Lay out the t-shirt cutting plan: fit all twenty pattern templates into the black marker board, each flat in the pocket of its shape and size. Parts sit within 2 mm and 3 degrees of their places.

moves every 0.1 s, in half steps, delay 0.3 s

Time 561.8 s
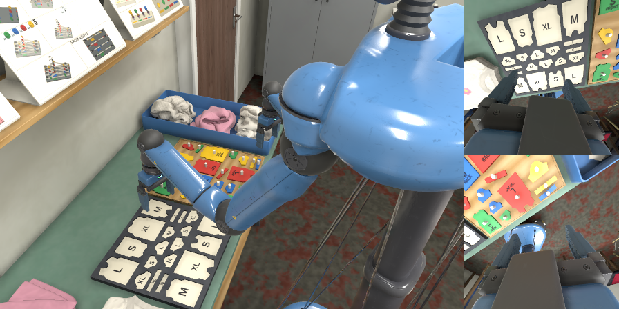C538 R539725571500600500566500576094e586686509 L443715473500600500566500575094e503682426

hold
B501498500
B505491500
B510482500
B516474500
R503506510 B520466500
B524459500
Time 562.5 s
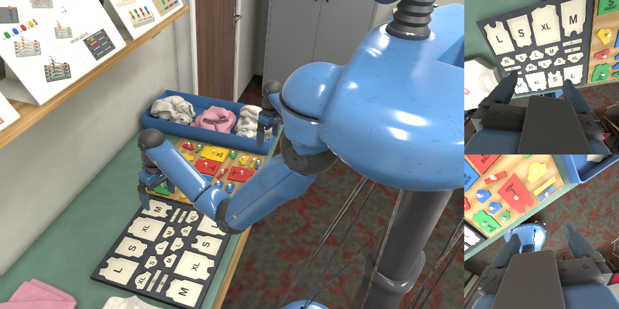C538 R540724573500600500566500576094e587686511 L444715474500600501566499575094e503682427

B527454500
B529451500
B530448500
B531446500
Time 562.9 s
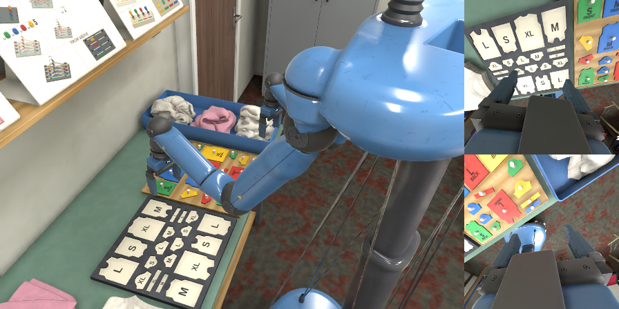C538 R543725592500600500566500576094e590686527 L447715494500600500566500575094e506682444

B532446501
B531447501
B530449500
B527453499
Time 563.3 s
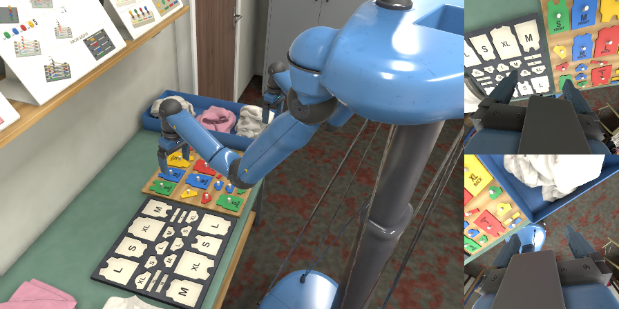C538 R548725619500600500566500576094e595686554 L452715521500600500566500575094e511682470

B524459500
B520465500
B516472500
L500498493 B512480500
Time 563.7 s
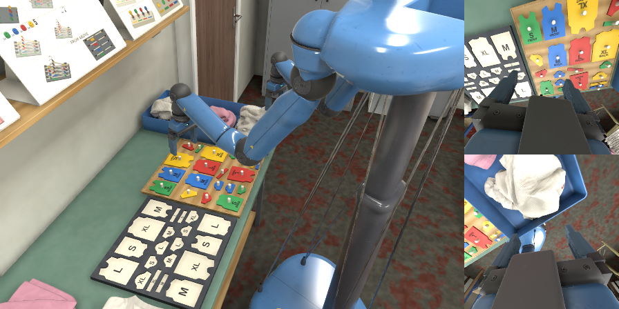C538 R553725645500600500566500576094e599686580 L457715547500600500566500575094e516682496

B507489500
hold
hold
hold
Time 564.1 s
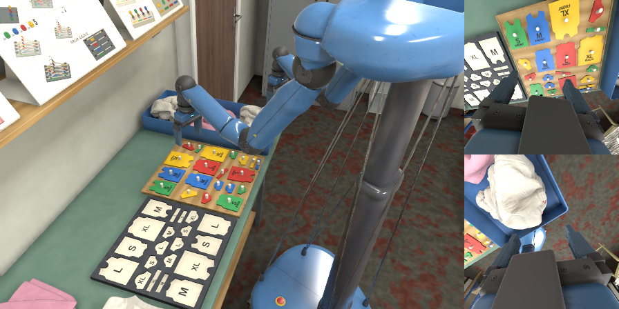C538 R556725658500600500565500576094e602686595 L460715560500600500566500575094e519682511

hold
hold
hold
R500490503502502503500 L517512499501500502460 B500500500
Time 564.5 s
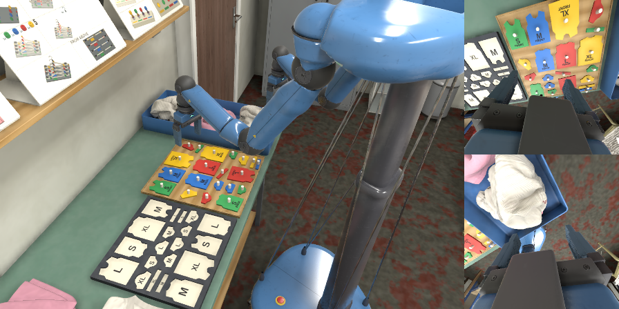C538 R555725657500600500565500576094e602686595 L459715558500600500566500575094e519682512

R499472498506506508500 L540528489502498503460
R501448494514510515500 L576550474500496500460
R504426495521514521500 L606568467498496497460
R505408496527516525500 L607570468499496498460
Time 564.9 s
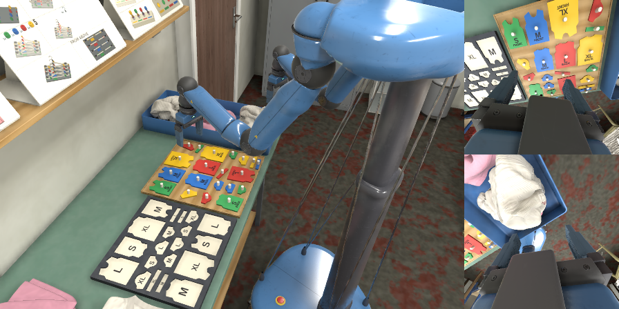C538 R555723658498600501566500575094e603686595 L462717559499600501566500575094e521683511

R503400498528518526500 L589560474500496500465
R502416499524516522500 L557542486500496500500
R498438501519512515500 L530526492
R497462502512508509500 L510512497
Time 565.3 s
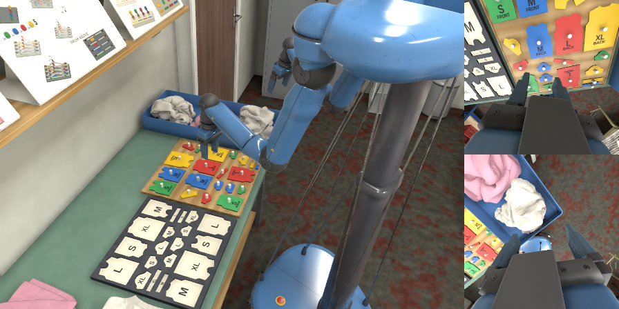C538 R556706656483597519574500567094e607688590 L483731552500600500563500578041e537690500

R498482501505504504500
R500492500
R500496500501500502500
hold
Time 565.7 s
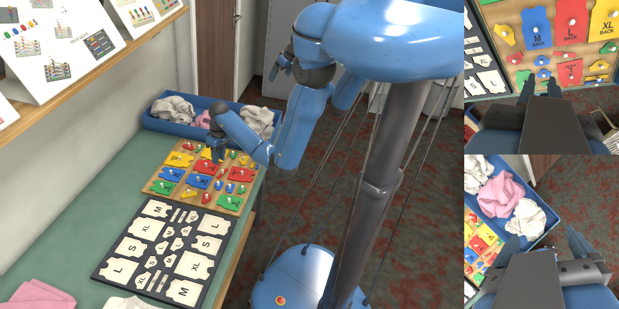C538 R556694656475591533580500561094e609689587 L489736551500600500562500578028e544692494

hold
R500502500 L500502500
R500508500e500508500 L500510500e498508501
R500522500e498522501 L500522500e498524501
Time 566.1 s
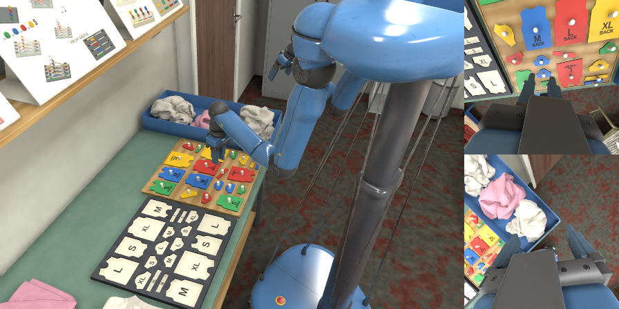C538 R556693657474591534580500560094e609689587 L489736551500600500562500578028e544692495

R500536500e500536500 L500536500e498536501
R500548500e502542496 L500546500e500540500
R500550500e504542495 L500550500e500540500
R502542499e502540499 L500544500e500540500
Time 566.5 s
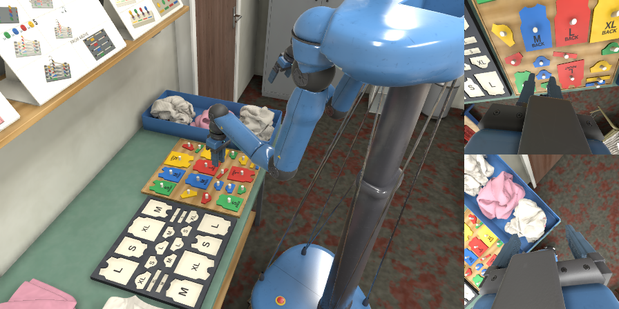C538 R556697656474591534580500560094e609692587 L489740551500600500562500578028e544694495

R502538499e498540501 L500538500e498540501
R500538500e498540501 L500538500e498540501
R500540500e498540501 L500540500e500540500
R500538500e498540501 L500538500e500540500
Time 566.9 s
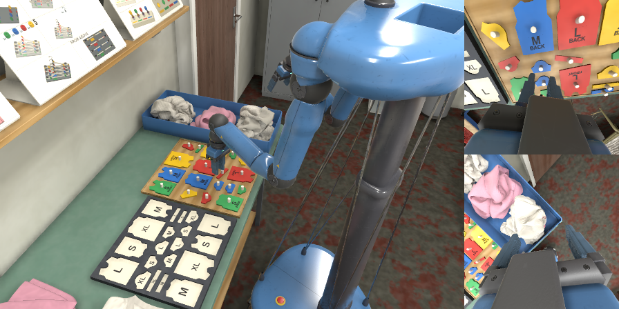C538 R556707656474591534580500560094e609701586 L489750551500600500562500578028e544704494

R500532500e496538505 L502532499e498540501
R500520500e493532508 L502520499e497534502
L500506500
hold
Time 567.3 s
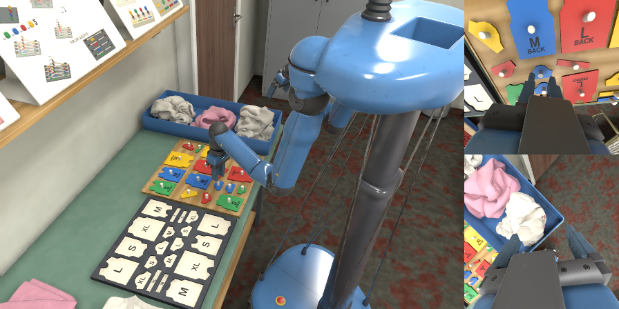C538 R556716657474591534580500560094e609710586 L489759551500600500562500578028e544713494

hold
hold
hold
L500510500
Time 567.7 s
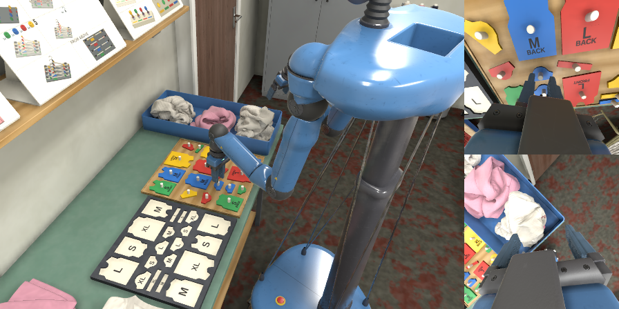C538 R556718657474591534580500560094e609714587 L489761551500600500562500578028e544717495

L502520499
L502522499
L500520500500500500472
L500516500
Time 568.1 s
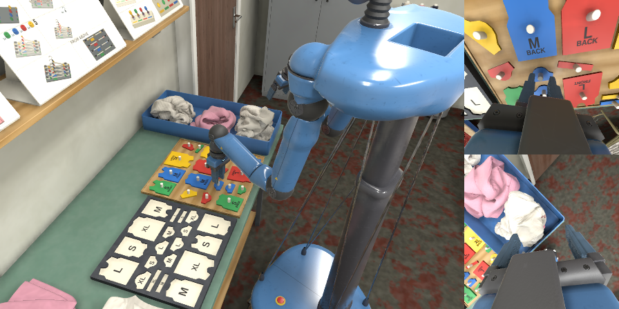C538 R556718657474591534580500560094e609714587 L489762551500600500562500578028e544717495

L500512500
hold
hold
hold
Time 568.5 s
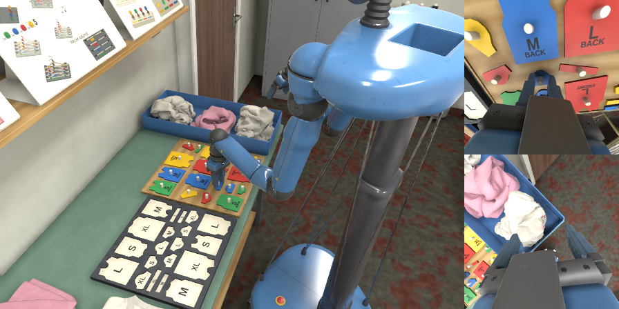C538 R556718657474591534580500560094e609714587 L489766551500600500562500578028e545717494

hold
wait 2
L500490500
L502478499
L502468499
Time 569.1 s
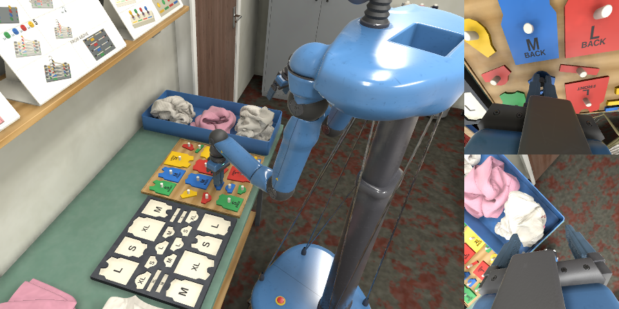C538 R556718657474591534580500560094e609714587 L489767551500600500562500578011e545717494

L500464500
L495468491
L489476476
L481486452
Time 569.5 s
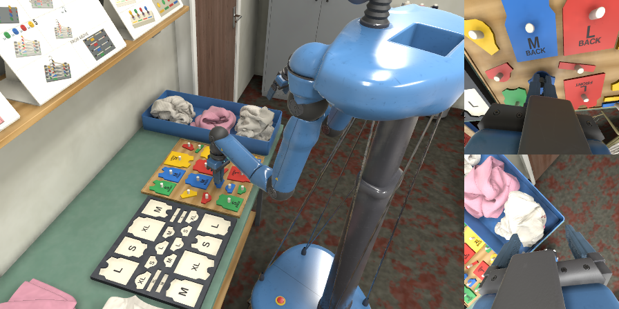C538 R556718657474591534580500560094e609714587 L489763551500600500562500578011e545717494

L471492429
L461496406
L453498390
L451498384
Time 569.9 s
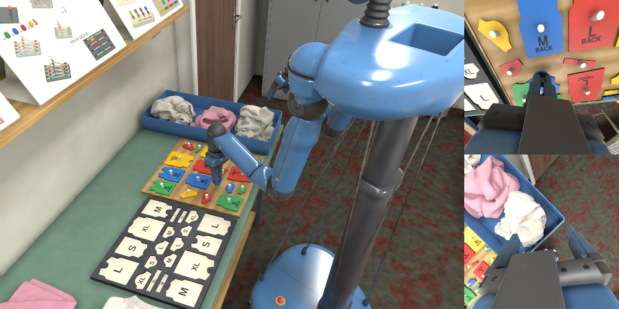C538 R556718657474591534580500560094e609714587 L487757545500600500562500578011e545717493

L450498382
L450500382
L450500382
L450500382
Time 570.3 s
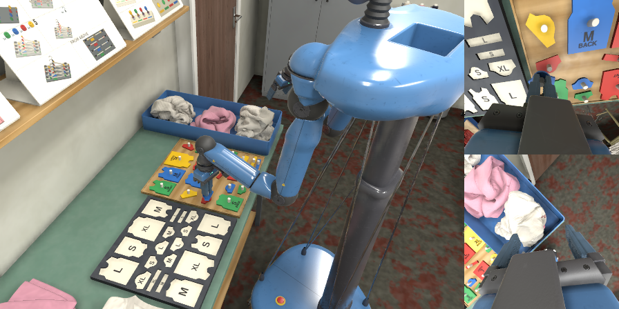C538 R556718656474591534580500560094e609714587 L477756522500600501562499578011e547718488

L450500382
L450500382
L450500382
L452502388
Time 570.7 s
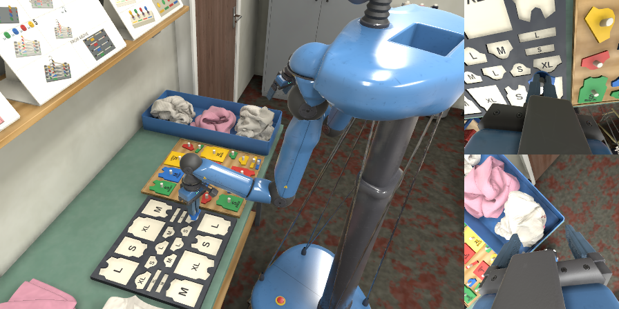C538 R556718657474591534580500560094e609714587 L467756496500600501562499578011e543717486

L456504397
L465504418
L472506441
L482506463
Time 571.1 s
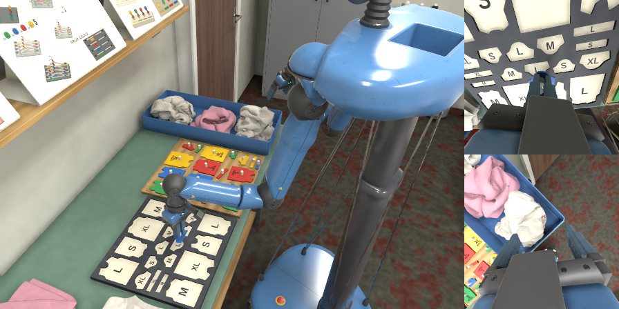C538 R556718657474591534580500560094e609714587 L456757470500600501562499578011e533716482

L493504480
L497502492
hold
hold
